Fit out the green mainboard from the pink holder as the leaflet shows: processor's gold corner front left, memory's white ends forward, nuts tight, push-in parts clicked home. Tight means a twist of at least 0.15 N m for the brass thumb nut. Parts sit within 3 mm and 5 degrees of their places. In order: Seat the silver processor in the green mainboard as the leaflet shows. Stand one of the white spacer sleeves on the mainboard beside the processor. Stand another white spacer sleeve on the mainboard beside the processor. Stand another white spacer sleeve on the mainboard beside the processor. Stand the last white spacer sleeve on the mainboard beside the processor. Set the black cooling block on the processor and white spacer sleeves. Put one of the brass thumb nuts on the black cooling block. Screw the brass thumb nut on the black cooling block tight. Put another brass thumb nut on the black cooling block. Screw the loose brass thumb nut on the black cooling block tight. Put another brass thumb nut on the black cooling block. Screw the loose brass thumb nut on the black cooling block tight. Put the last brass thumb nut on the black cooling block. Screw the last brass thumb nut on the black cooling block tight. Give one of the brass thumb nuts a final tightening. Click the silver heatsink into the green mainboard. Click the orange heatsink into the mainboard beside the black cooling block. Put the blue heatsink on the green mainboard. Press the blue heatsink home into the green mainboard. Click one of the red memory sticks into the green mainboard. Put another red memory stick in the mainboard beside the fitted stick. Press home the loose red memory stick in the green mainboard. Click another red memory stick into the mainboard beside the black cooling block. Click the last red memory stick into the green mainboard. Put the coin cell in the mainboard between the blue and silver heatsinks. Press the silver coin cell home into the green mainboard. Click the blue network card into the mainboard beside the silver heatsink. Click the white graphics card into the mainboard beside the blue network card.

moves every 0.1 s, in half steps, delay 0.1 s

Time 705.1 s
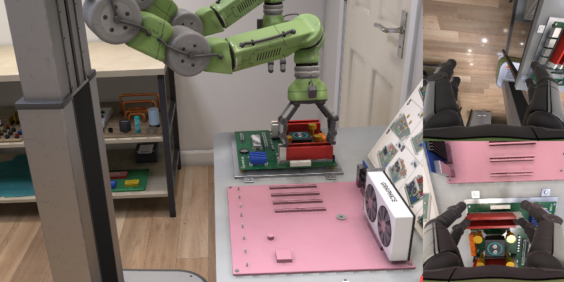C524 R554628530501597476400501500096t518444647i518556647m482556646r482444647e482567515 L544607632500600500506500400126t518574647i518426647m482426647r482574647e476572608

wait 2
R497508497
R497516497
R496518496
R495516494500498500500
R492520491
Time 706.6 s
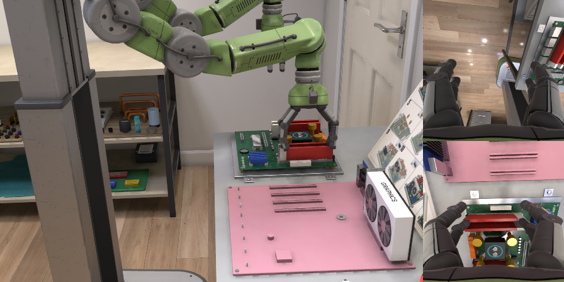C524 R554631529500598479400500500096t518444647i518556647m482557645r482444645e483568515 L543607633500600500506500400126t518574647i518426647m482426647r482574647e476572608

R492516494r500499502
R494504497m500497503
R497492500
R497484500m500498501
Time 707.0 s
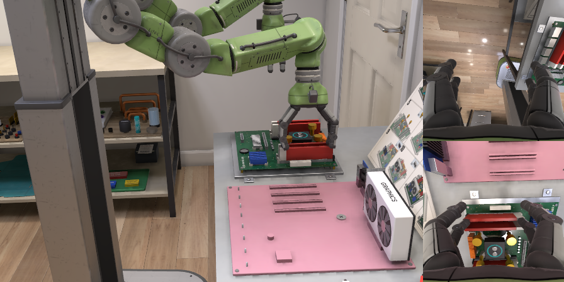C524 R554630529500598478400499500096t518444647i518556647m482556648r482444647e483567515 L544607632500600500506500400126t518574647i518426647m482426647r482574647e476572608

R497478500m500500499
Rm500501498r500500499
Rm500502498
Rr500500499
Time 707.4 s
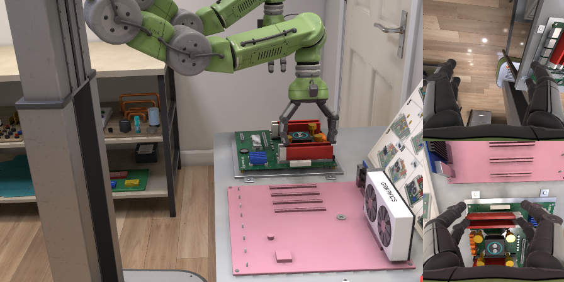C524 R554627529500597476400500499096t518444647i518556647m482554648r482444648e482567515 L544607632500600500506500400126t518574647i518426647m482426647r482574647e476572608

hold
hold
hold
R497480497t500506500i500494500m500495500r500505500
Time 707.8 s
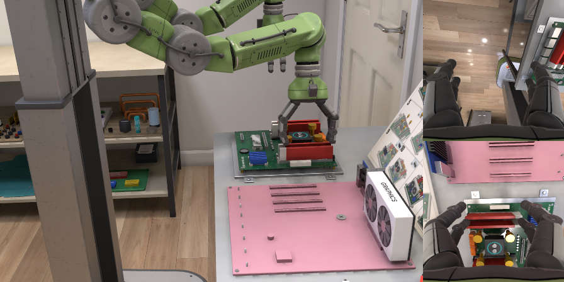C524 R554628529500597476400499499096t518444647i518556647m482556647r482444647e482566515 L544607632500600500506500400126t518574647i518426647m482426647r482574647e476572608

R497458497t500511500i500489500m500489500r500511500
R495432494t500511500i500488500m500488500r500512500
R492414488500504500500t500507500i500488500m500488500r500512500
R484410477500510500500t500504500i500488500m500488500r500512500
